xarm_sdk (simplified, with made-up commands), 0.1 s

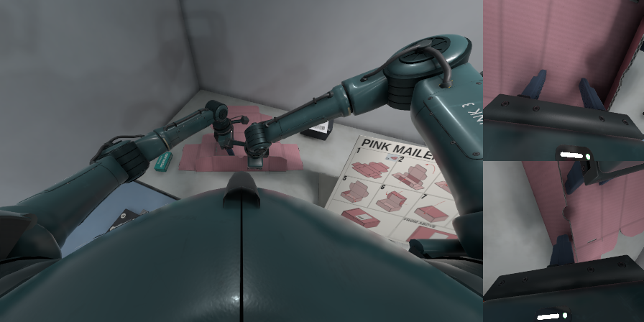R 449 -43 60, 33 0 -94, 94 0 33, 0. L 535 38 16, 0 -22 -98, -100 -1 0, 64. Base. Head 0 56. Camera 96 0 569, 56 0 -83, 0 -100 0
right.set_servo_cartesian([449.4, -43.1, 59.6, 160.8, 0.3, 90.1])
right.set_gripper_position(0)
left.set_servo_cartesian([535.0, 38.4, 16.4, -179.9, -12.5, -89.2])
left.set_gripper_position(498)
base.move(0.0, 0.0, 0.0)
head.move(0.0, 56.0)

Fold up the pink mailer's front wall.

right.set_servo_cartesian([460.0, -44.2, 41.5, 156.2, 0.4, 90.1])
right.set_gripper_position(1)
left.set_servo_cartesian([532.3, 39.6, -1.6, -180.5, -12.3, -89.5])
left.set_gripper_position(500)
